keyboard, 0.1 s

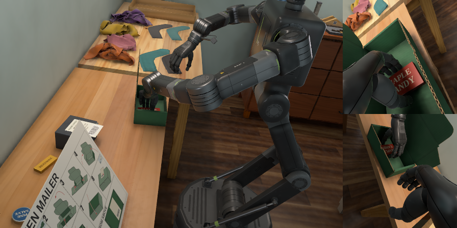R 140 642 1430, 0 100 0, -77 0 -64, 53, tips 15 13 124, 21 81 125, 4 81 125, -12 82 122, -28 84 110. L 10 762 1219, 0 100 0, 12 0 -99, 65, tips 15 -7 124, 21 -87 126, 4 -86 125, -13 -86 122, -28 -86 110. Base. Camera 1580, 7 53 84, 99 -13 0

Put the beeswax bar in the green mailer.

L> x3
